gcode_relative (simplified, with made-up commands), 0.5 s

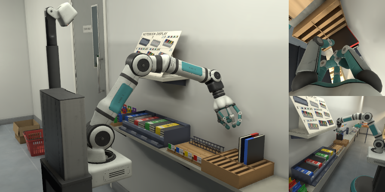R 674 -206 211, 11 -45 -89, 9 -89 46, 39, tips 0 -25 147, -15 4 116, 17 23 146, -17 23 146, 20 8 90. Base. Camera -465 -1173 637, 54 82 -19, 84 -55 -2

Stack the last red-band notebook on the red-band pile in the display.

G91 G1 X14.8 Y-76.0 Z9.1 A5.4 B-2.0 C-6.0 S38.1
